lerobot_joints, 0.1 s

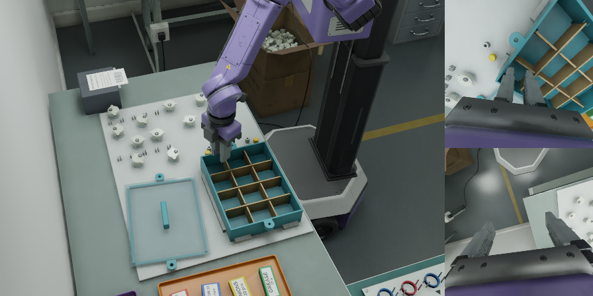R joints 156 28 54 126 -17 -79 91, 330 -75 274, 0 0 -100, 0 100 0, 94. L joints 139 13 -22 102 19 -42 12, 462 435 85, 0 0 -100, -54 84 0, 21. Torso joints 719. Base. Camera 646 1285 1036, -15 -67 -73, -98 20 1
{"right_j1.pos": 156.2, "right_j2.pos": 28.2, "right_j3.pos": 53.9, "right_j4.pos": 126.4, "right_j5.pos": -16.6, "right_j6.pos": -79.3, "right_j7.pos": 90.5, "right_grip.pos": 100, "left_j1.pos": 139.2, "left_j2.pos": 13.4, "left_j3.pos": -21.8, "left_j4.pos": 102.1, "left_j5.pos": 18.5, "left_j6.pos": -41.6, "left_j7.pos": 12.3, "left_grip.pos": 22, "t1.pos": 718.9, "forward.pos": 0.0, "left.pos": 0.0, "turn_left.pos": 0.0}

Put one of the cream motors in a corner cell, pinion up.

{"right_j1.pos": 156.2, "right_j2.pos": 28.2, "right_j3.pos": 54.0, "right_j4.pos": 126.4, "right_j5.pos": -16.5, "right_j6.pos": -79.3, "right_j7.pos": 90.5, "right_grip.pos": 100, "left_j1.pos": 135.1, "left_j2.pos": 8.8, "left_j3.pos": -20.9, "left_j4.pos": 97.2, "left_j5.pos": 25.6, "left_j6.pos": -45.1, "left_j7.pos": 26.8, "left_grip.pos": 22, "t1.pos": 718.9, "forward.pos": 0.0, "left.pos": 0.0, "turn_left.pos": 0.0}
